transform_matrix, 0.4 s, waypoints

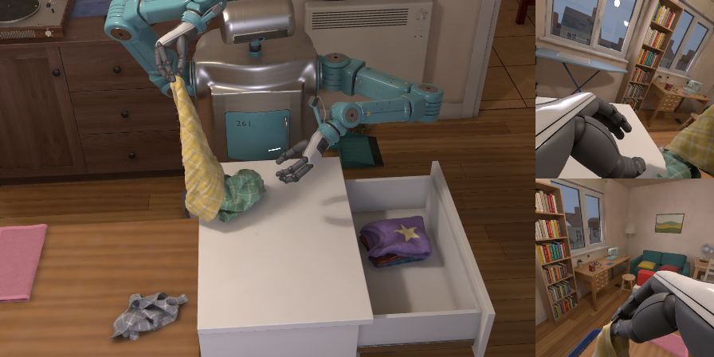R 471 -202 645, 68 4 -73, 20 -97 13, 0, tips 15 39 125, 21 50 125, 4 48 125. L 508 51 381, 0 -86 -50, -100 0 0, 40, tips 15 -20 124, 21 -74 125, 4 -74 125. Base. Camera 1986 -29 1600, -76 2 -65, 5 100 -2
right matrix: 0.709 0.197 0.677 0.471 0.233 -0.972 0.038 -0.202 0.665 0.131 -0.735 0.645; gripper: 0.000; thumb: 0.015 0.039 0.125; index: 0.021 0.050 0.125; middle: 0.004 0.048 0.125
left matrix: 0.003 -1.000 -0.003 0.508 -0.504 0.001 -0.863 0.051 0.863 0.005 -0.504 0.381; gripper: 0.040; thumb: 0.015 -0.020 0.124; index: 0.021 -0.074 0.125; middle: 0.004 -0.074 0.125
base: 0.000 0.000 0.000

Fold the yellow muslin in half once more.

right matrix: 0.708 0.196 0.678 0.467 0.233 -0.972 0.037 -0.205 0.667 0.132 -0.734 0.656; thumb: 0.015 0.047 0.123; index: 0.020 0.043 0.123; middle: 0.005 0.047 0.125
left matrix: 0.003 -1.000 -0.003 0.508 -0.504 0.001 -0.863 0.052 0.863 0.005 -0.504 0.381; gripper: 0.039; thumb: 0.015 -0.019 0.125; middle: 0.004 -0.075 0.125
